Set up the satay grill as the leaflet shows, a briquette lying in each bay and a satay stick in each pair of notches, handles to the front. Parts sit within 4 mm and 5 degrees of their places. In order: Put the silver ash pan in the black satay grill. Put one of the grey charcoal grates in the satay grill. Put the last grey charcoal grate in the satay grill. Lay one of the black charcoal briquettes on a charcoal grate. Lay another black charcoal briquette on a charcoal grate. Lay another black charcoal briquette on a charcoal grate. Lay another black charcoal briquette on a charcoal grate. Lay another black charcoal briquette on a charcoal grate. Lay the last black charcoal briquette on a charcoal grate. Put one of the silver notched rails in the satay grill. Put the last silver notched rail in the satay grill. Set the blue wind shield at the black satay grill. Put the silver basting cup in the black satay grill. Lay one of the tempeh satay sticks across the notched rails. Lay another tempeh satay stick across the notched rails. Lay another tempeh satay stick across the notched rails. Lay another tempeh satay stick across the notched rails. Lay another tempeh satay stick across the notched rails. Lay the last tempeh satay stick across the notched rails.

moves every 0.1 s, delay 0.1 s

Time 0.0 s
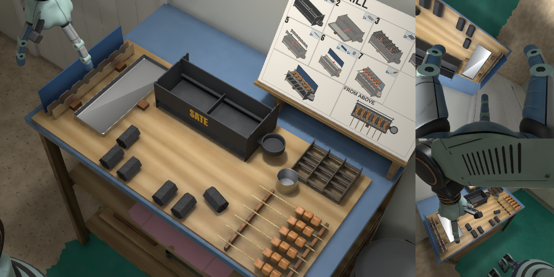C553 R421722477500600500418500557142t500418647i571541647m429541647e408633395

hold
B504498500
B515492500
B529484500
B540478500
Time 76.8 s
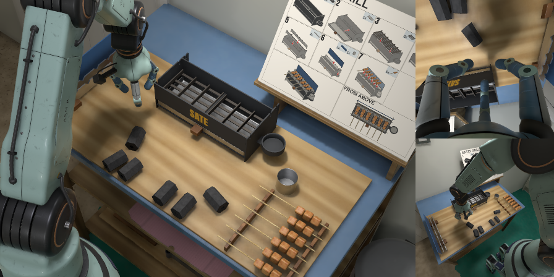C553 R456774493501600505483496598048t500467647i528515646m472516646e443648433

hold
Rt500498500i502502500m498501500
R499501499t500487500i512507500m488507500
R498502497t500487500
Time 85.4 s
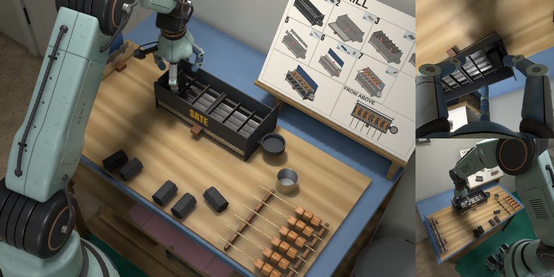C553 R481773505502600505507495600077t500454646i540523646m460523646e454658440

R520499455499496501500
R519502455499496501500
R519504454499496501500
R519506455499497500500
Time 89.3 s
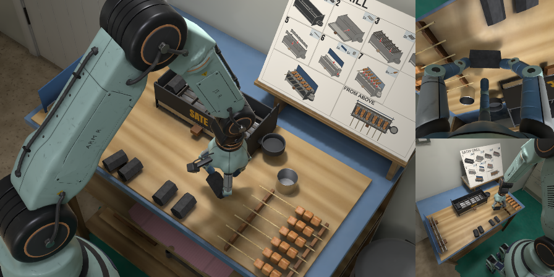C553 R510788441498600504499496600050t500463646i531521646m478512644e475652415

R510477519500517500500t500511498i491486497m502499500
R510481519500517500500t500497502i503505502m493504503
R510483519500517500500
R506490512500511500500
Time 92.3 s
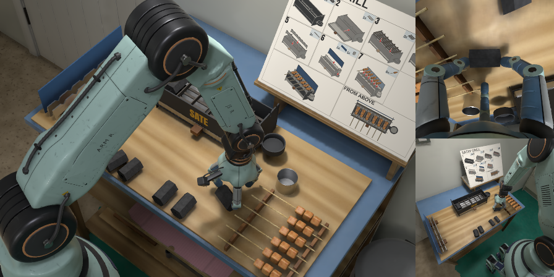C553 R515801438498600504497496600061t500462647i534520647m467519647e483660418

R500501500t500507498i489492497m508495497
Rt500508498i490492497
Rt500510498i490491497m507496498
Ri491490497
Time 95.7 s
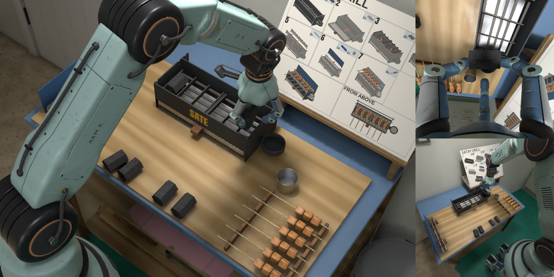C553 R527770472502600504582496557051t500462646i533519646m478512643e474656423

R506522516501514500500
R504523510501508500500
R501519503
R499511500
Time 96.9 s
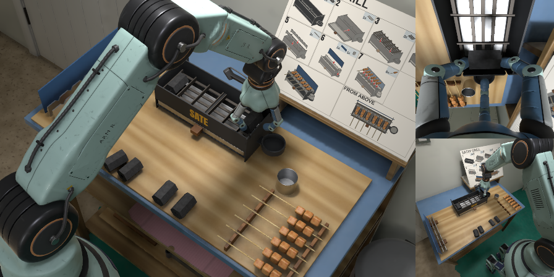C553 R530784478503600503592496539051t500462646i533519646m478512643e479666430

R500512500
R500511500
R500506500
R500502500
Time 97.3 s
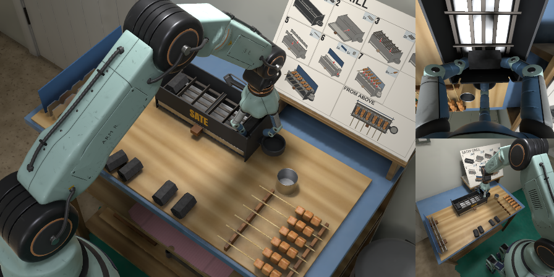C553 R530789477503600503592496539051t500462646i533519646m478512643e481669431

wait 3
Rt500505499i496494499
Rt500499500i499500500
Rt500498500i502501500m498501500
Rt500497500i503502500m496502500
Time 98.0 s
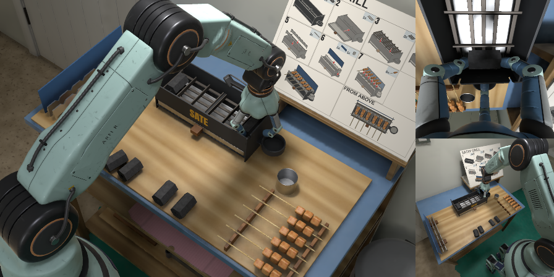C553 R530789477503600503592496539052t500461646i533520647m478512643e481669431

Rt500498500
hold
Ri504502500
Rt500498500
Ri505503500
hold
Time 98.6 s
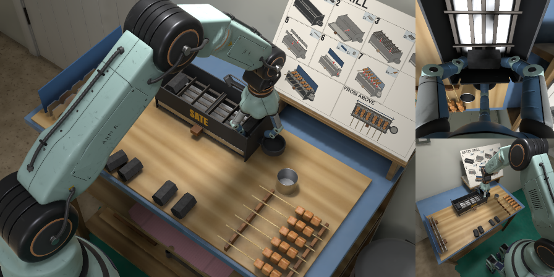C553 R530789477503600503592496539057t500459646i534519646m474514643e481669431

Ri505504500
Rt500498500i506504500
hold
Ri507505500
Rt500497500
hold
Ri508506500
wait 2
R500493501t500496500i508507499
R500486501t500491500i513510499m492505501
R500481501i513510499m488507502
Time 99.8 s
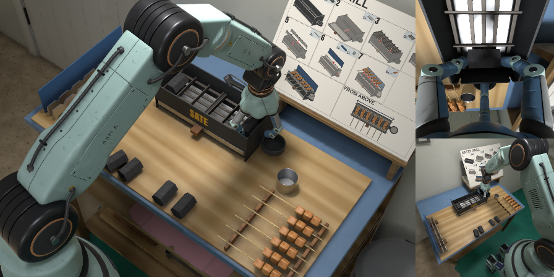C553 R530788477503600503592497539060t500457646i536520646m474514643e481669431

R499479500t500498501m488507503
R492476498499500500500t500502500i500500501m492505502
R484474495499501499500t500503500i494496501
R472478491498501498500i493495501m498502501
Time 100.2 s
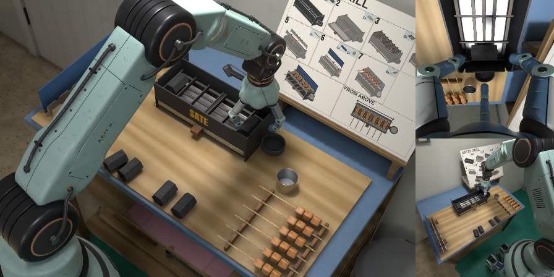C553 R529779477503600503592496539082t500452647i548529646m462521646e477663428

R462485487498501498500i495496500
R455493486498502497500m499501500
R453499484497503497500
R453504484497502497500
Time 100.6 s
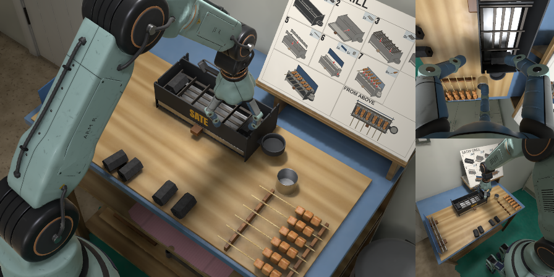C553 R513772472507600500593493537077t500454646i541524646m460523647e466651424

R452508485497502497500
R452510485497502498500
R454512485497502498500
R455514485497502498500
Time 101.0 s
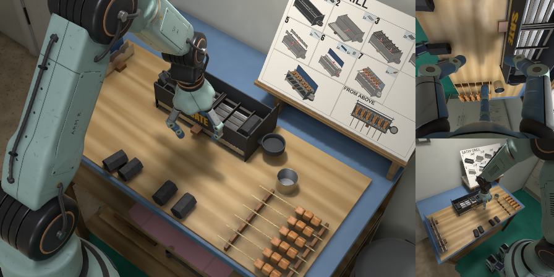C553 R492776465512599496593490534077t500454646i541524646m460523646e456645422

R455516485497502498500
R454518485497502497500
R455519485497502497500
R459521486498502498500
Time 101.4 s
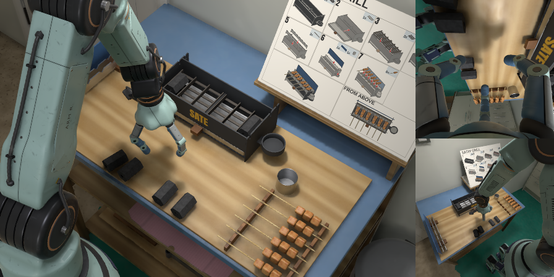C553 R472783458517598491594487532077t500454646i541524646m460523646e448644426

R464522487498502499500
R473520491
R484516495499501500500
R494509498
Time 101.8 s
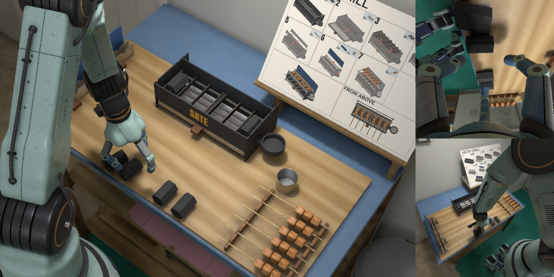C553 R456792453519597488594485530077t500454646i541524646m460523646e442648433

R498503499
R500500500500500500500
hold
hold
hold
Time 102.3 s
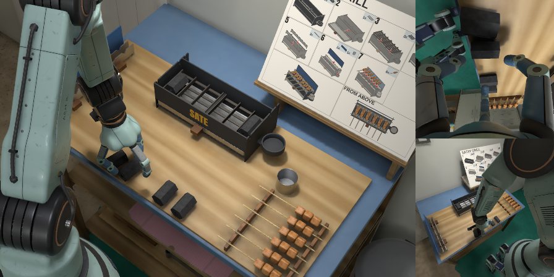C553 R455794453520597487594485530077t500454646i541524646m460523646e441650435

hold
R500507501
R500514502501500500500t500506500i495497500m505497500
R500516501t500512500i490494500m510494500
R500514500t500512500i490494500m510494500
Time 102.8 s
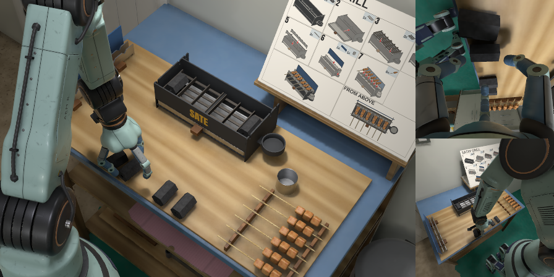C553 R455797453520597488594485530075t500455646i540523646m461523646e442652438

R500508500t500501500i498499500m502499500
Rt500502499i496497499m503498499
Rt500505498i492494498m506496498
Rt500508498i491493497m508495497
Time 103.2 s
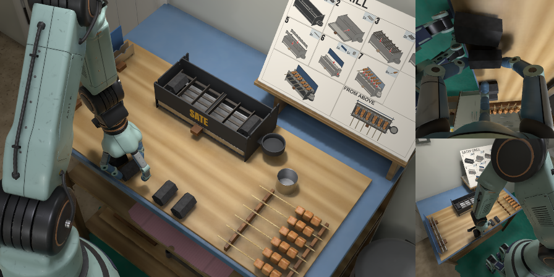C553 R455801453520597488594485530061t500461646i534521646m468519646e442655441

Rt500510498i489491497m509495498
Rt500510498
Rt500510498i491490497
Ri492488498
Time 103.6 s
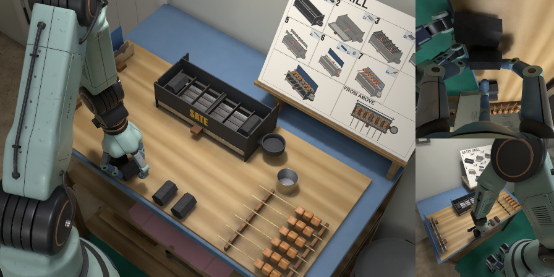C553 R455801454520597488594485530051t500463646i531521646m477513644e443655441

hold
hold
R500491500
R501482502
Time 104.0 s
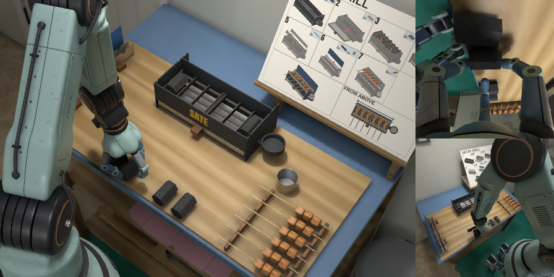C553 R455801454520597488594485530050t500463646i531521647m479512644e442655441

R505476508i492487497
R511475516500499500500
R518472526
R522470534499498500500
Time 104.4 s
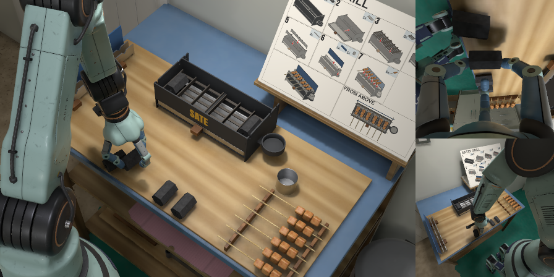C553 R457791457520597489594485530050t500463646i532521647m479512644e442649434

R524470538
R525473539500498500500
R526476539500497499500
R527478540500497499500
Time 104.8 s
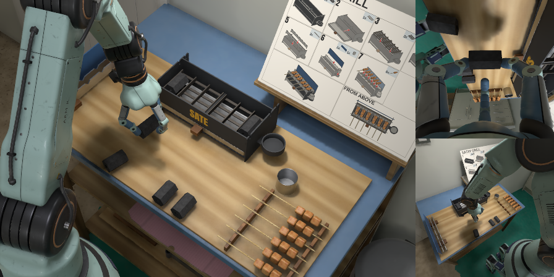C553 R468778473519597488593485533050t500463646i532521647m479512644e444647431

R528481542
R528485542500498500500i492487497
R528493543500497500500
R526501540501497499500
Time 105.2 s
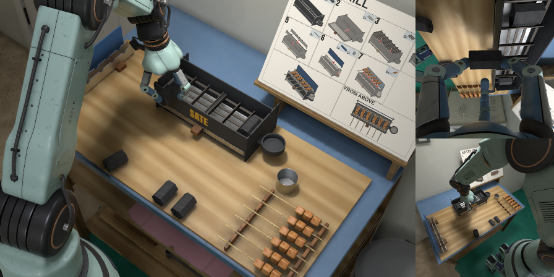C553 R480769491520597488592486536050t500463646i532520647m479512644e448652435

R521513532501498499500
R515522522
R509524513501499499500
R504521506
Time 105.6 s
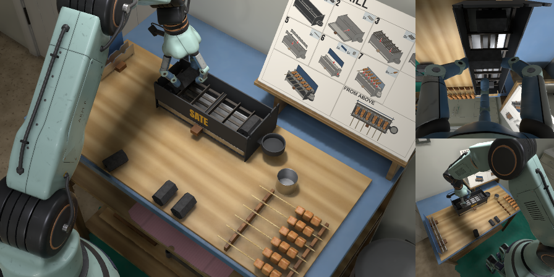C553 R489774505520597489591485539050t500463646i533520647m479513644e453664445

R501513501
hold
hold
hold
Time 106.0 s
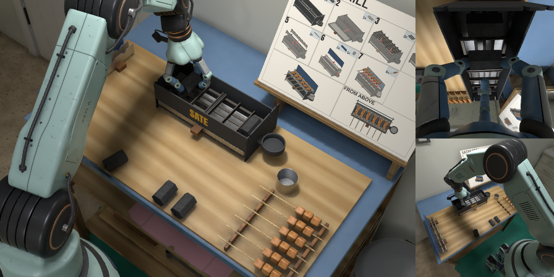C553 R491780507521597490591484539051t500463646i533520647m479513644e454668447

hold
R501506500
R503512500501499500500
R503513500
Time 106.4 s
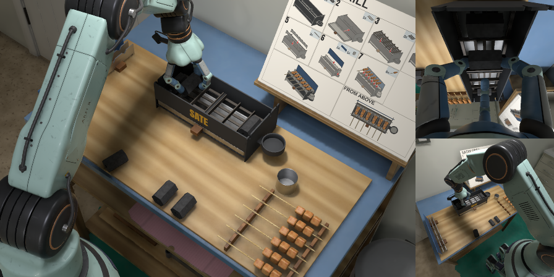C553 R491782507521597490590484540051t500463646i533520647m479512644e454668448

R501512499
R500512499
R500511500
Ri492487496
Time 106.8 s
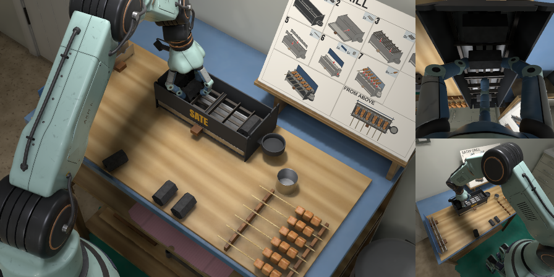C553 R491787507521597491590484540051t500463646i533520647m479513644e455671449

hold
R499500500
hold
hold
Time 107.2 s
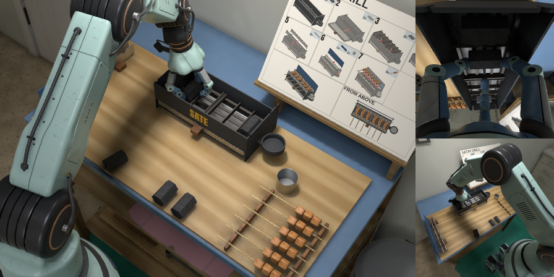C553 R491788507521597491590484540051t500463646i533520647m479512644e456672450

hold
Rt500505499i496494499
Rt500499500i499500500
Rt500498500i502501500m498501500
Rt500496500i503502500m496502500
Rt500496500i504502500
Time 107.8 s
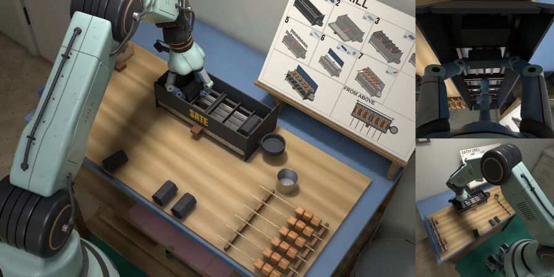C553 R491788507521597491590484540052t500462646i534520647m479513644e456672450

Rm497502500
Rt500496500
Rt500495500i504503500
Ri505504499
Rt500495500
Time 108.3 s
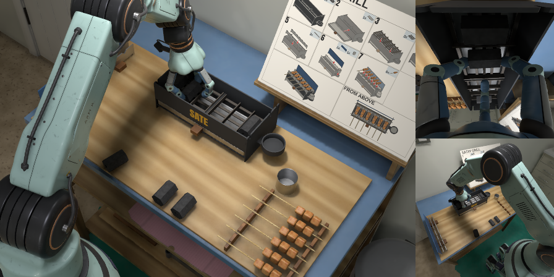C553 R492788507521597491590484540056t500461646i535519647m475515644e456672450

Rt500494499i506505499
Rt500494500i507506500
Rt500493500i507507500
Ri508508500
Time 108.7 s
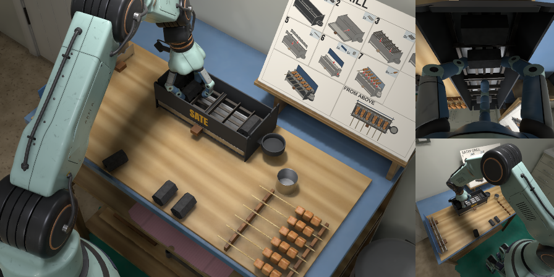C553 R492788507521597491590485540056t500460646i535519646m475515644e456672450

Rt500492500
Ri509509500
hold
Rt500491501i510510500
Ri510511500
R499497500t500490501i511511500
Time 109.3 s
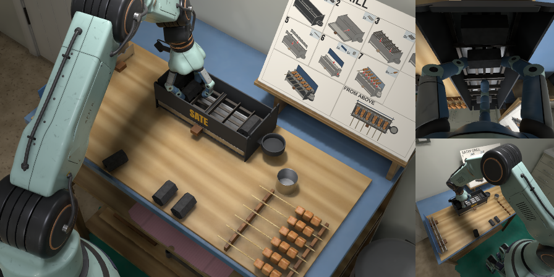C553 R492788507521597491590485540057t500460646i535519646m475515644e456672450

R499490500i511512499
R500483500t500484500i516515499m489506502
R500479501t500486499i515514498m487507502
R499478499t500497500i509507499m488507502
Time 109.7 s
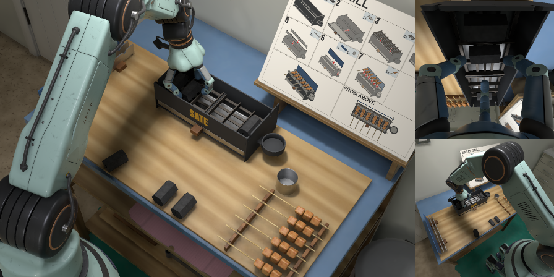C553 R491784507521597491590484540071t500451647i543526646m473516644e455670448

R495477495500501501500t500502500i502501500m492504501
R487480487501502501500i492492501m496502501
R479486478501503501500t500505500i490491501
R472494470501504501500t500502500i499497501m501499500
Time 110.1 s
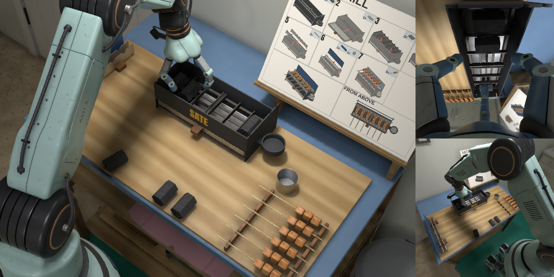C553 R489775504520598492591484539086t500449646i548530646m460523646e453662444

R467501465501505502500t500506500i497497500m506496499
R465507464501506502500t500501500m502499500
R465510464500506502500t500505499i492495499m505498499
R466512465500506502500t500499500i497499500m496502500
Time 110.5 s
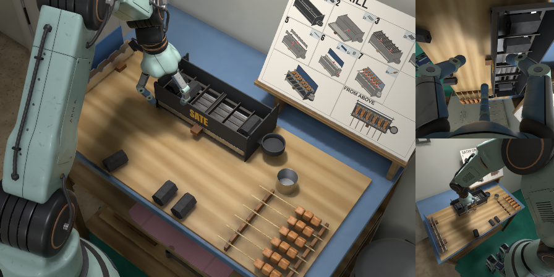C553 R474775490518598493594485532076t500454647i543525647m463521646e447652436

R466515464501506502500t500500501
R467517464501505502500t500499501m496502501
R467519465501505502500
R468521467501505502500
